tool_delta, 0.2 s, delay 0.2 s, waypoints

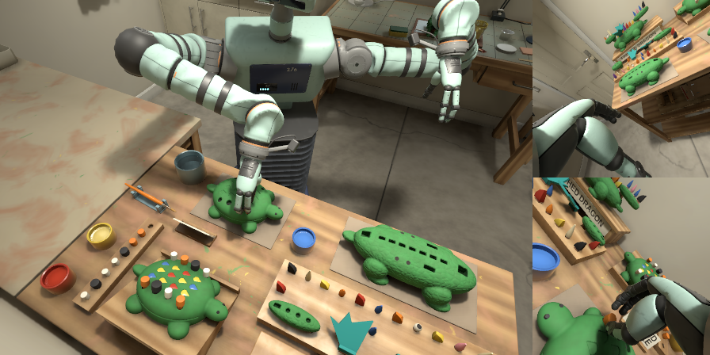R -33 550 411, -5 100 -4, -36 -6 -93, 18, tips 12 25 104, 20 53 105, 4 57 105. L 425 425 626, 0 100 0, -7 0 100, 81, tips 13 10 103, 18 -89 104, 3 -90 105. Base. Camera 632, 1 74 67, 100 -2 0

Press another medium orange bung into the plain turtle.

R464522494500502482506t500497501i500505500m501500500 L500501500500500500500 B500500500
